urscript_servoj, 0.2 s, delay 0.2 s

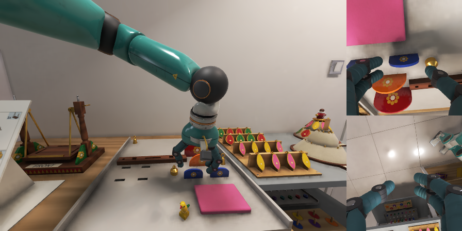R joints 5 146 -4 104 -35 70 56, 363 -407 327, 1 1 -100, -65 76 0, 29, tips 0 -24 145, 12 23 146, -12 23 147. L joints 97 64 -101 119 -109 74 -150, 433 242 74, 20 24 -95, -65 76 5, 65, tips 0 41 146, 12 -41 147, -12 -41 147. Torso joints 477. Base. Head 46 11. Camera 173 67 285, 68 70 -20, 72 -70 0
servoj([0.0840, 2.5505, -0.0701, 1.8131, -0.6088, 1.2293, 0.9695]) # right
rq_move(196) # right
set_thumb([0.000, -0.024, 0.145]) # right
set_index([0.012, 0.023, 0.146]) # right
set_middle([-0.012, 0.023, 0.147]) # right
servoj([1.6886, 1.1129, -1.7663, 2.0701, -1.8953, 1.2896, -2.6169]) # left
rq_move(123) # left
set_thumb([0.000, 0.041, 0.146]) # left
set_index([0.012, -0.041, 0.147]) # left
set_middle([-0.012, -0.041, 0.147]) # left
set_torso([0.477])
set_base([0.000, 0.000, 0.0000])
set_head([0.7985, 0.2002])

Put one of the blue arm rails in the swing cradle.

servoj([0.0852, 2.5504, -0.0707, 1.8136, -0.6089, 1.2295, 0.9697]) # right
rq_move(195) # right
set_thumb([0.000, -0.024, 0.146]) # right
servoj([1.6184, 1.0704, -1.7928, 2.0198, -1.9781, 1.2489, -2.5944]) # left
rq_move(122) # left
set_thumb([0.000, 0.042, 0.146]) # left
set_base([0.000, 0.000, -0.0001])
set_head([0.7956, 0.2002])
